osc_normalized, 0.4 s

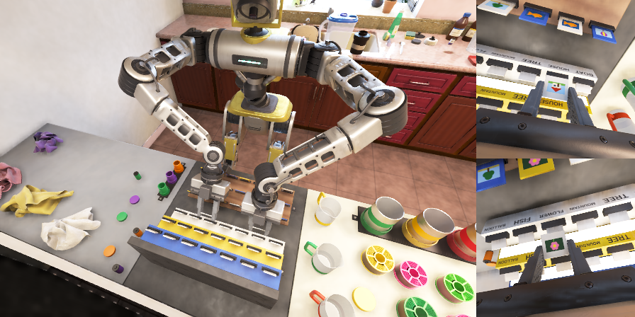R 512 -18 74, 54 0 -84, 1 100 0, 38. L 506 153 74, 22 0 -98, 1 100 0, 38. Base. Camera 768 196 714, -60 -23 -76, -32 95 -3

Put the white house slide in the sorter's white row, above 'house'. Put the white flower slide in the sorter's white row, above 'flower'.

[0.075, 0.012, -0.034, 0.000, 0.000, 0.000, 0.38, 0.102, 0.010, -0.040, 0.000, 0.000, 0.000, 0.37, 0.000, 0.000, 0.000]
